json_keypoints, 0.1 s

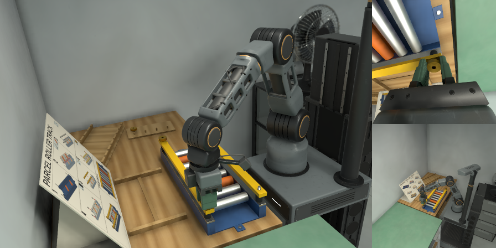R 453 203 101, 0 0 -100, 8 100 0, 27. Base. Camera 691 813 616, -28 -86 -42, -94 34 -8
{"arm": {"points": [453.9, 203.3, 220.8, 451.4, 180.1, 100.8, 455.2, 226.8, 100.8]}, "base": [0.0, 0.0, 0.000]}

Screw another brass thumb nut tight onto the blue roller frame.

{"arm": {"points": [453.4, 204.3, 220.7, 448.1, 195.2, 100.8, 458.4, 212.3, 100.7]}}
